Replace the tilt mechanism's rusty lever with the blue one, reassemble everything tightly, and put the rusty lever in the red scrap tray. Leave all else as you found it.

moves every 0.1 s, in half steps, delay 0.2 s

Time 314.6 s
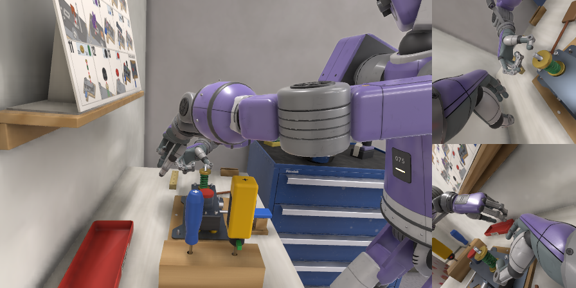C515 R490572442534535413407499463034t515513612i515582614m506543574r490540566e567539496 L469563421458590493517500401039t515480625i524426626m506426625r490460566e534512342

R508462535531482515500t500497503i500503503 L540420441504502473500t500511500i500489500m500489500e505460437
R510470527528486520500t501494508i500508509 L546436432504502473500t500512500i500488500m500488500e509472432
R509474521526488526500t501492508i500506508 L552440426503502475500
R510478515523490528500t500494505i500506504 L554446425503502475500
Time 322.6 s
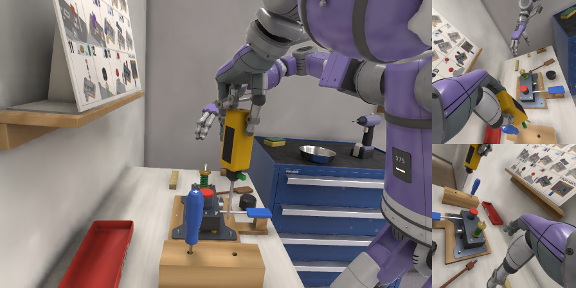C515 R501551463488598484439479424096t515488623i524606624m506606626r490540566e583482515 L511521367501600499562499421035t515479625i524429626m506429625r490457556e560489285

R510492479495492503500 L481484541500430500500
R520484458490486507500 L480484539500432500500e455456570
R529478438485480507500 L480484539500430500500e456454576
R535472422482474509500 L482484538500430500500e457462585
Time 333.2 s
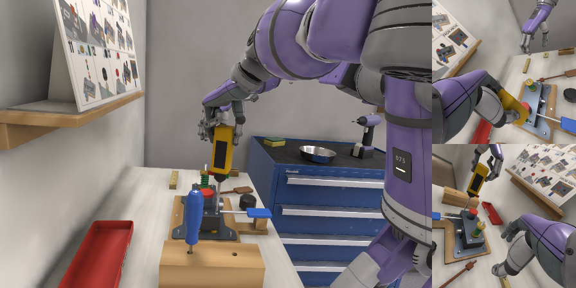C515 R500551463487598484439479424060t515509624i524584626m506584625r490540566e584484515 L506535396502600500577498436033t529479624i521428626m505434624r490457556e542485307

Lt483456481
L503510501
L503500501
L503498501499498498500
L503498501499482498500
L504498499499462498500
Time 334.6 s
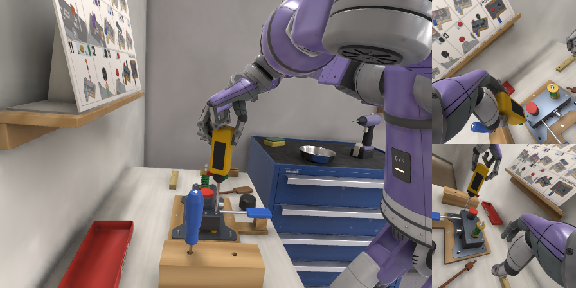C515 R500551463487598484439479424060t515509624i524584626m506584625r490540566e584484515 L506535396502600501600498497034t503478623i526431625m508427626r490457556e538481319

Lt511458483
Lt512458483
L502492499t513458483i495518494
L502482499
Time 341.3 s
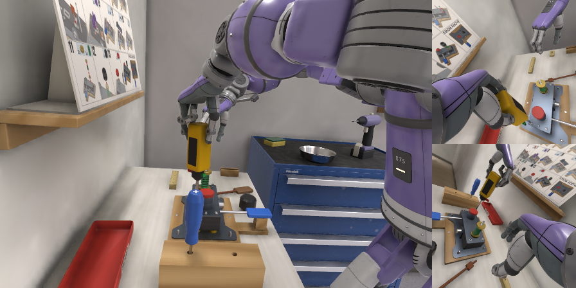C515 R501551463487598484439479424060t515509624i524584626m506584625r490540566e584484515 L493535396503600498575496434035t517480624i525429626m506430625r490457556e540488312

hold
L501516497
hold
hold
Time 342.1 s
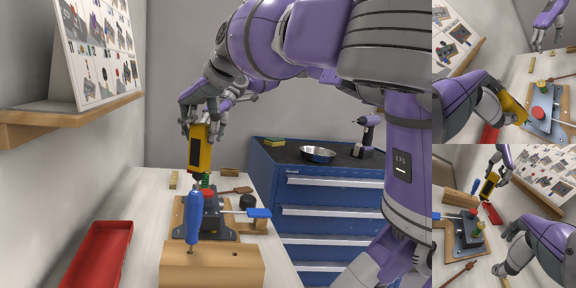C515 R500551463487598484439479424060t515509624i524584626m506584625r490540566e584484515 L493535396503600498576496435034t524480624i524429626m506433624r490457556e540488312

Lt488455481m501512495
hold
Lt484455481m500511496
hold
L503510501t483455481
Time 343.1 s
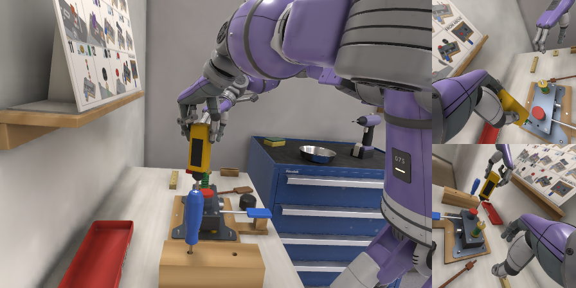C515 R500551463487598484439479424060t515509624i524584626m506584625r490540566e584484515 L493535396504600498579496439034t526480624i523428626m506434625r490457556e539488312

L499500496499436498500i498525492m500517493e492476529
L499500496500442500500t492456481i498524492
L499500496500458500500t496457482m499521492
L502500496499472498500
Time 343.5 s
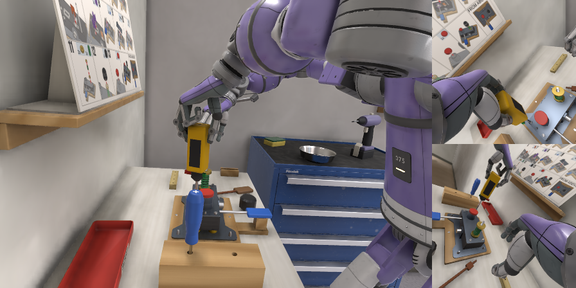C515 R500551463487598484439479424060t515509624i524584626m506584625r490540566e584484515 L493535395504600499597496477035t510479624i525429626m507428626r490457556e538484316

L501498497499486498500t504459483i496520493m498523491
L502498499t507459484i496519494
Lt509458484i496519494
Lt511458484
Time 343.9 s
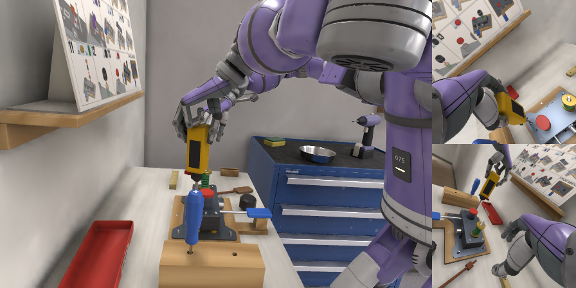C515 R500551463487598484439479424060t515509624i524584626m506584625r490540566e584484515 L493535395503600501600497497033t503478623i525432625m509428626r490457556e537483320

hold
L502498499498494497500t512458483
L502498499498484497500t513457483i496520493
L503498501499484498500
Lt514457483m496523491
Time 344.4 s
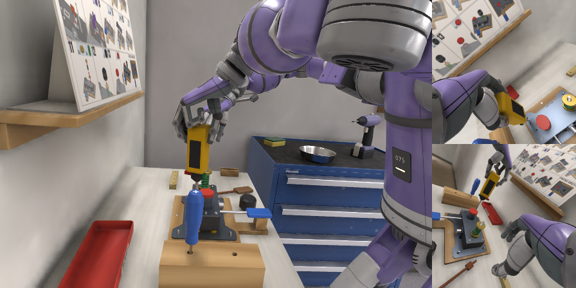C515 R500551463487598484439479424060t515509624i524584626m506584625r490540566e584484515 L493535394504600500600496498034t505479623i525432625m509428626r490457556e537483321

hold
Lt513456482i496521493
hold
L500500500499506498500t513456482i497522493m499523491
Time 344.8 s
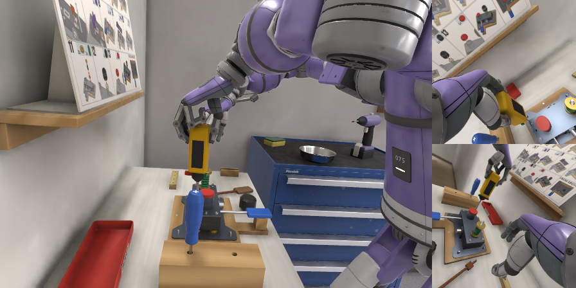C515 R500551463487598484439479424060t515509624i524584626m506584625r490540566e584484515 L493535395504600500600496505035t509479624i525431625m507428625r490457556e537483322

L500500500499514498500
L500500500499516498500
Lt512455481
L500500500
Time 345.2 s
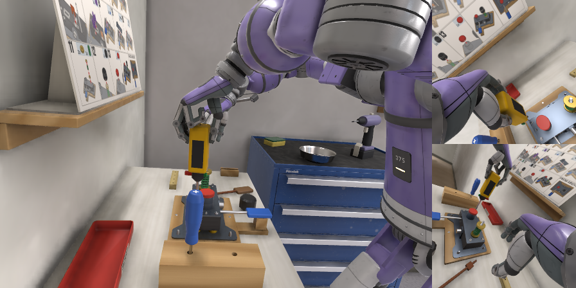C515 R500551463487598484439479424060t515509624i524584626m506584625r490540566e584484515 L493535395504600500600496500035t511480624i525430625m507429625r490457556e537483322

hold
hold
L500500500500504500500
L500500500500514500500
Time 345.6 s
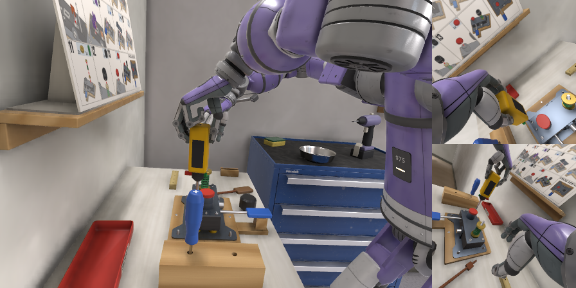C515 R500551463487598484439479424060t515509624i524584626m506584625r490540566e584484515 L493535395504600499600496495035t514480624i525430625m507429625r490457556e537483321

L498500501500516500500
hold
L500500500
hold
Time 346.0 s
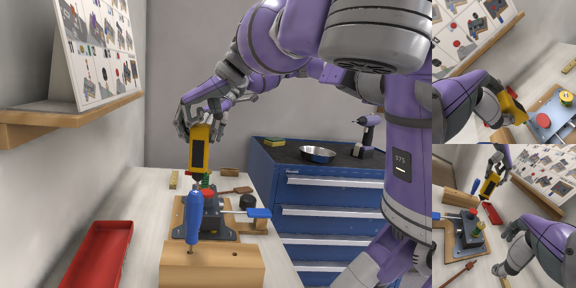C515 R500551463487598484439479424060t515509624i524584626m506584625r490540566e584484515 L493535395504600499599496488035t517480625i525430626m507430625r490457556e538484319

hold
L500492500
L500482500
L500468500e503480501
L500460500i496524492m499519492e504474502
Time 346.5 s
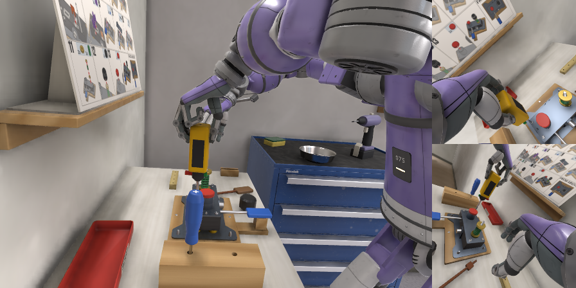C515 R500551463487598484439479424060t515509624i524584626m506584625r490540566e584484515 L493535395504600499599495487035t518480625i525430626m507430625r490457556e538484319

L499470506500502500500e502482503
L493484514500506500500e498494511
L485494531501512502500e493504522
L476494551502520503500e490502535
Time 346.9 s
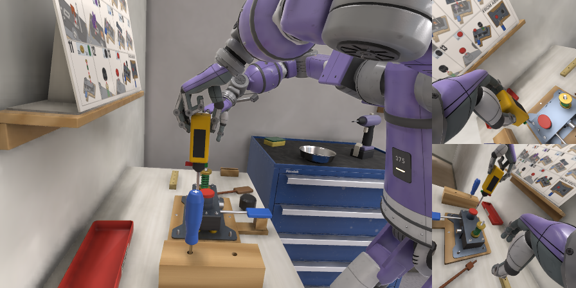C515 R500551463487598484439479424060t515509624i524584626m506584625r490540566e584484515 L493528395504600499599496487035t519480625i523429626m507431625r490457556e538480320

L473494568502528503500t502455481
L472494578502532503500
L481496584502534503500
L493500585501536504500
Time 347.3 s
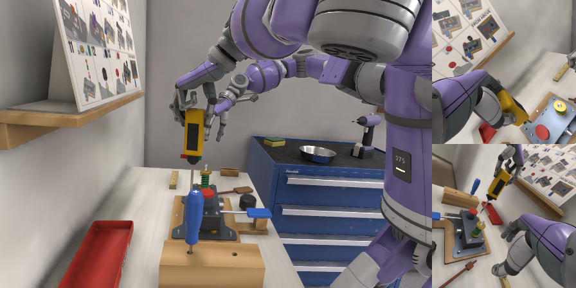C515 R500551463487598484439479424060t515509624i524584626m506584625r490540566e584484515 L488527405503600499596497474035t520480625i523429626m507431625r490457556e536481327

L509502587501536502500e493508562
L521504587499534498500e497506562
L523506576499530498500t501455481i498524492e498508556
L522508560500524500500e500508543
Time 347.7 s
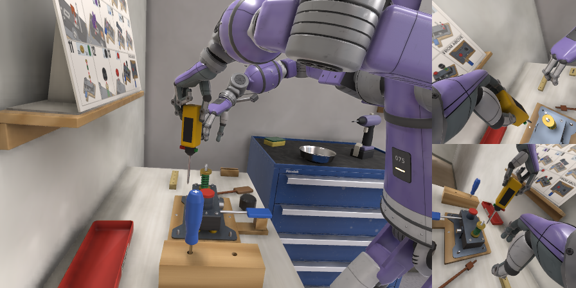C515 R500551463487598484439479424060t515509624i524584626m506584625r490540566e584484515 L486528422501600499587499450035t519480624i523429626m507431625r490457556e534483340

L514510536500516500500
L509516518
L502516503
hold
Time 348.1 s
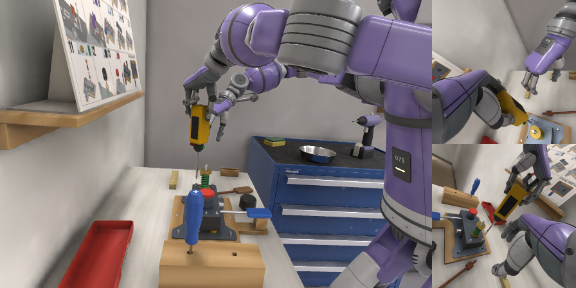C515 R500551463487598484439479424060t515509624i524584626m506584625r490540566e584484515 L491529435502600498576497435035t516480624i524430626m507430625r490457556e534485349

hold
hold
L498498501
L495500503
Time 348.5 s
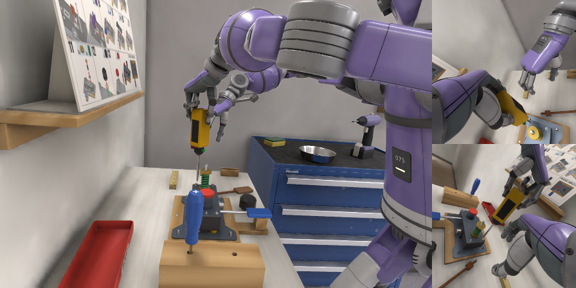C515 R500551463487598484439479424060t515509624i524584626m506584625r490540566e584484515 L491532436502600498576497435035t516480624i524430626m507430625r490457556e534486350

hold
hold
hold
hold
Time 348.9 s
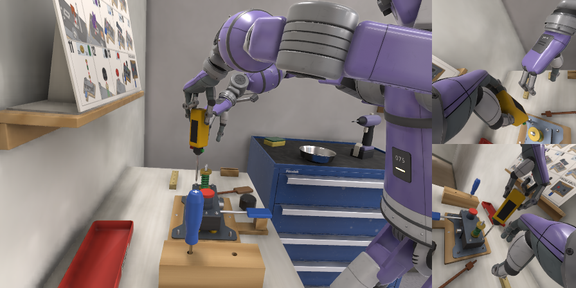C515 R500551463487598484439479424060t515509624i524584626m506584625r490540566e584484515 L490532436502600498576497435035t516480624i524430626m507430625r490457556e534486350

L500502500
L500508500
L502512499
L502514499
L500512500
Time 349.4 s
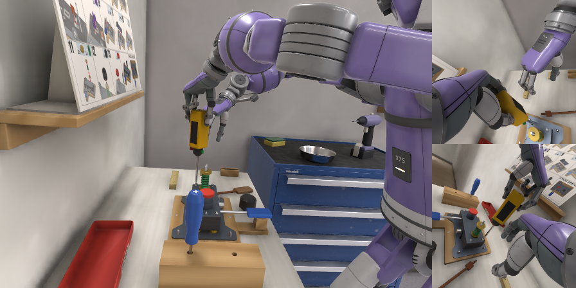C515 R500551463487598484439479424060t515509624i524584626m506584625r490540566e584484515 L490533436502600498576497435035t516480624i524430626m507430625r490457556e534487350

L500516500
hold
hold
hold
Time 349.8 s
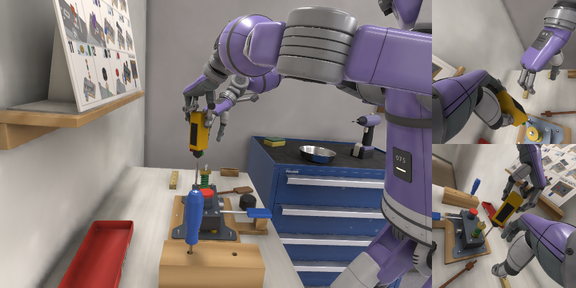C515 R501551463487598484439479424060t515509624i524584626m506584625r490540566e584484515 L490534436502600499576498435035t515480624i525430626m507430625r490457556e533488350

Lt506455481m498521491
L501514497
hold
hold
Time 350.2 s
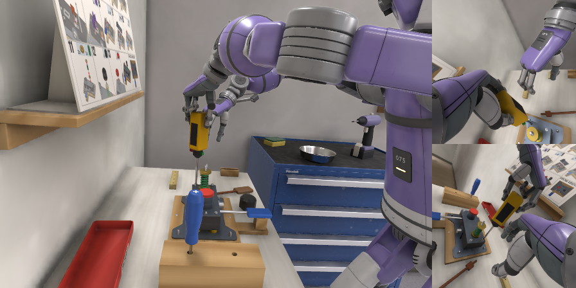C515 R501551463487598484439479424060t515509624i524584626m506584625r490540566e584485515 L490534436502600499576498435035t515480624i524430626m506430625r490457556e533488350

hold
hold
hold
hold
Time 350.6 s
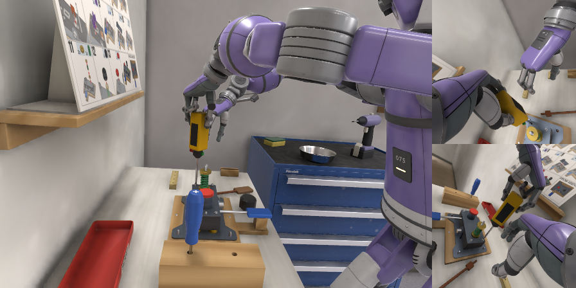C515 R501551463487598484439479424060t515509624i524584626m506584625r490540566e584484515 L490535436502600499576498435035t516480624i524430626m506430625r490457556e533488350

L500514500
hold
hold
hold
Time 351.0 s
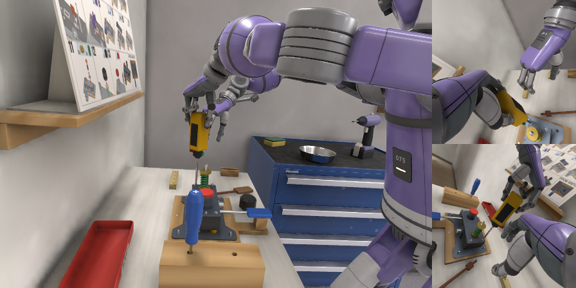C515 R500551463487598484439479424060t515509624i524584626m506584625r490540566e584484515 L490535436502600499576498435035t516480624i524430626m506430625r490457556e533488350

hold
L501514497
hold
L499514498
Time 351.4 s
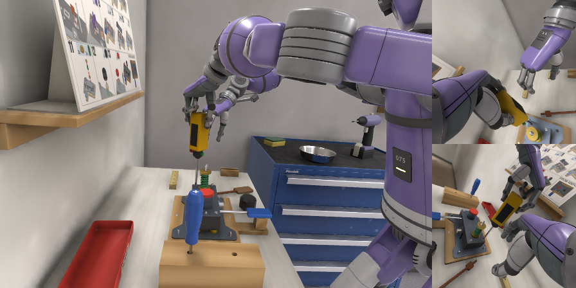C515 R500551463487598484439479424060t515509624i524584626m506584625r490540566e584484515 L490535436502600499576498435035t516480624i524430626m506430625r490457556e533488350

hold
hold
hold
L502514499
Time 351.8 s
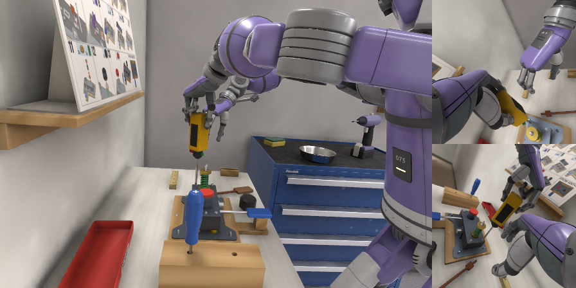C515 R500551463487598484439479424060t515509624i524584626m506584625r490540566e584484515 L490535436502600499576498435035t516480624i524430626m506430625r490457556e533488350

hold
L499514498
Lm500519493
L501514502t495455482i498525492m500514495
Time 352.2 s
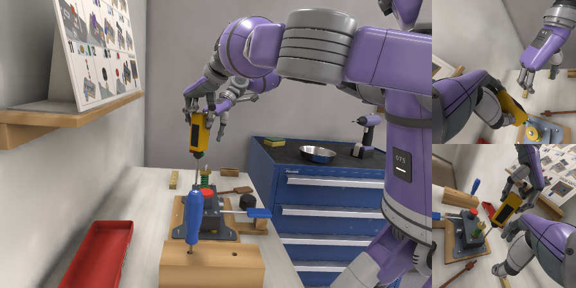C515 R501551463487598484439479424060t515509624i524584626m506584625r490540566e584484515 L491535436502600499576498435035t521480624i524429626m505432624r490457556e533488350

Lt487455482m501510496
L505514504t484455482
hold
Lt482455482
